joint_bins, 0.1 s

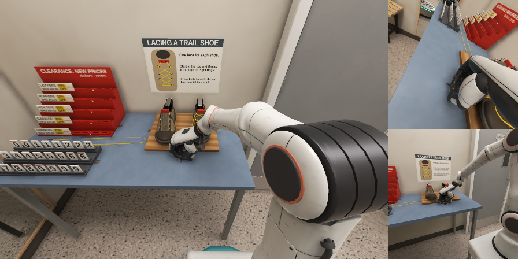R joints -11 7 115 31 54 -101, 526 222 -1, -1 0 -100, 35 94 0, 0, tips 25 57 154, 27 75 156, 9 62 103, -14 57 92, -30 56 83. Torso joints 309. Base. Camera 27 158 587, 78 1 -63, 2 -100 0

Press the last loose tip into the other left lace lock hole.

128 125 128 125 131 131 0 128 128 128 128 128 128 128 128 126 128 128 126 128 129 127 128 128 128 128
